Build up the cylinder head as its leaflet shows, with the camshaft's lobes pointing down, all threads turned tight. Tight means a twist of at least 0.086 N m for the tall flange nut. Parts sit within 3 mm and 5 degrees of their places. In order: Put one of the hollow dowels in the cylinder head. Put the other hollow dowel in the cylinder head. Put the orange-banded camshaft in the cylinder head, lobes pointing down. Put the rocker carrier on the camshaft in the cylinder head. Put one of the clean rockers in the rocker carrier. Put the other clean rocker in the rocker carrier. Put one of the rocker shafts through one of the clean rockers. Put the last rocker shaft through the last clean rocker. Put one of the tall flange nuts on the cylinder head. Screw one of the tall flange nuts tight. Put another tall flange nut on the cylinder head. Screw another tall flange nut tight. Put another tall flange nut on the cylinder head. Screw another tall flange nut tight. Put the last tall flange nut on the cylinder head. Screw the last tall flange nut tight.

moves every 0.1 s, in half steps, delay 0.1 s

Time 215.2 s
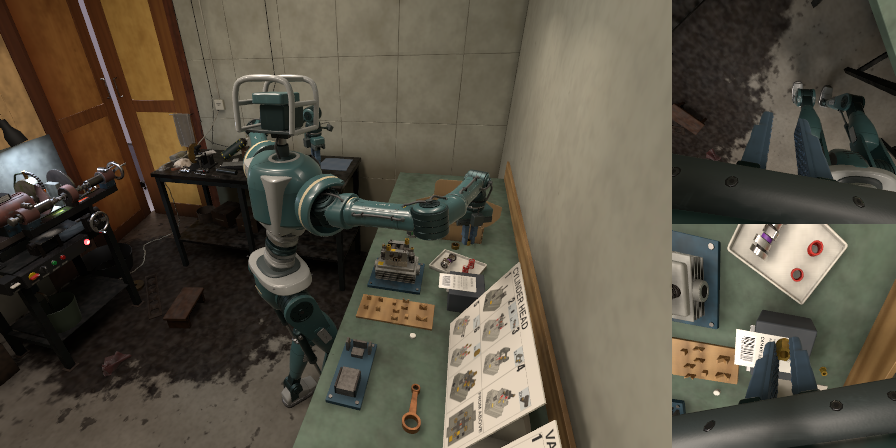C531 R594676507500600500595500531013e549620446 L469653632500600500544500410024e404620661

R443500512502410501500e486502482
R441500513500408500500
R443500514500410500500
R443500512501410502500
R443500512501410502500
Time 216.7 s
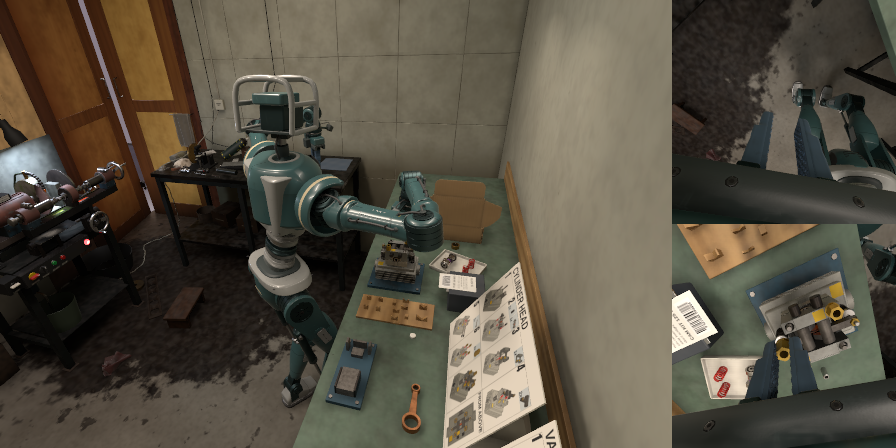C531 R549680516500600500407500538013e546623441 L469653632500600500544500410024e404621661

R496512499500494500500
hold
hold
hold
R500506500
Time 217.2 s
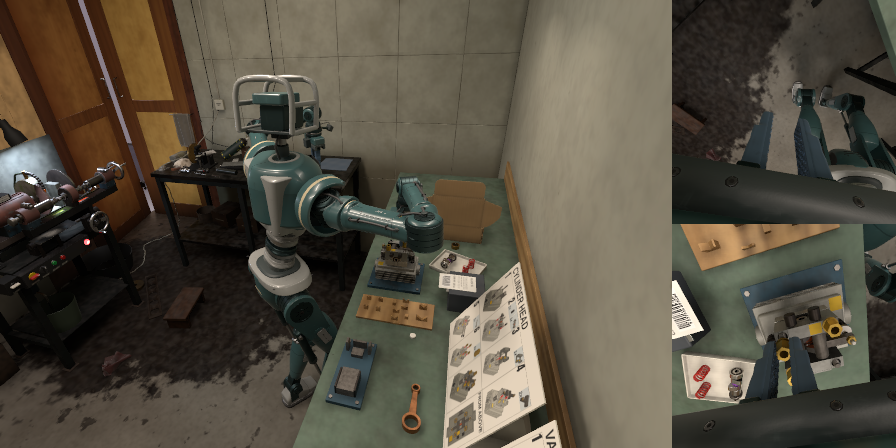C531 R548683516500600500405500533013e546624441 L469653632500600500544500410024e404621661

R501512498501500498500
R501514498
R501512498
R501510498e499494502
R500508500
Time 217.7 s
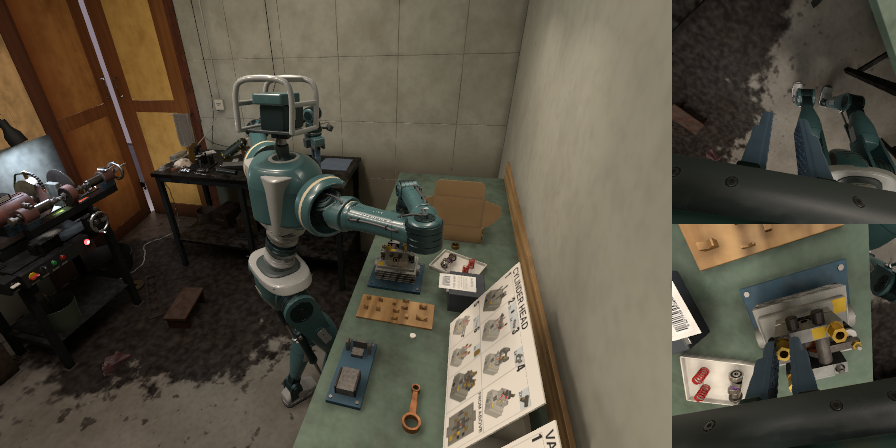C531 R548686516501600500405501532013e546624441 L469653632500600500544500410024e404620661

hold
hold
hold
R500502500500550500500
R500502500500600500500
R500502500498616499500
